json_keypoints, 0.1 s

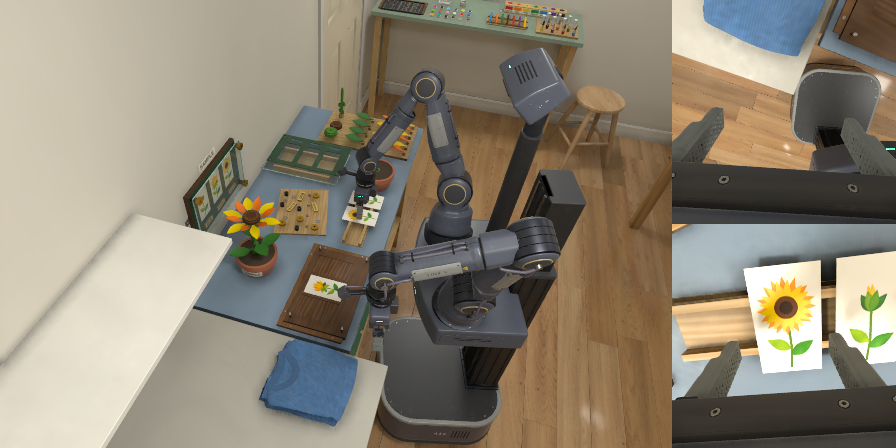R 346 -294 71, 0 0 -100, -26 -97 0, 82. L 322 320 254, 0 0 -100, 0 -100 0, 110. Base. Camera 418 1011 1335, 1 -69 -72, -100 -4 2
{"right": {"points": [345.6, -293.4, 190.8, 359.2, -244.9, 70.6, 332.6, -342.9, 70.9]}, "left": {"points": [321.9, 320.2, 373.6, 321.6, 255.2, 253.6, 321.6, 385.2, 253.6]}, "base": [0.0, 0.0, 0.000]}

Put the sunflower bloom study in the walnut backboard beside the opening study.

{"right": {"points": [345.6, -294.6, 190.7, 358.8, -246.0, 70.6, 332.6, -344.1, 70.9]}, "left": {"points": [321.7, 320.0, 373.7, 321.5, 255.0, 253.7, 321.5, 385.0, 253.7]}}
